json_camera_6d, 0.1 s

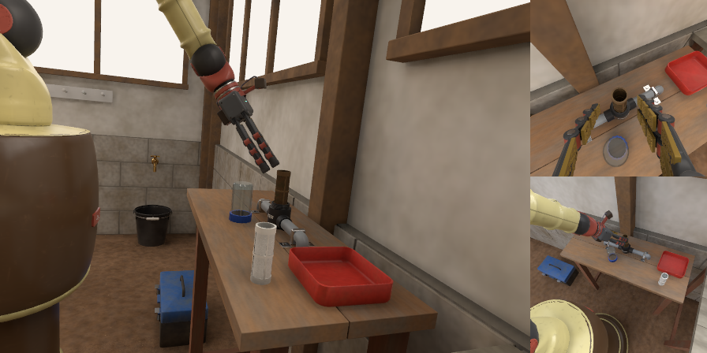R 10 -40 843, 53 85 6, -14 15 -98, 66. Camera 270, 10 -98 -17
{"arm": {"position": [0.010, -0.040, 0.843], "rotation": [0.839, -0.507, -0.199, -0.140, 0.153, -0.978], "gripper": 0.066}}

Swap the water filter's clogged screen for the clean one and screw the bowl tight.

{"arm": {"position": [0.015, -0.030, 0.844], "rotation": [0.839, -0.507, -0.199, -0.140, 0.153, -0.978], "gripper": 0.054}}
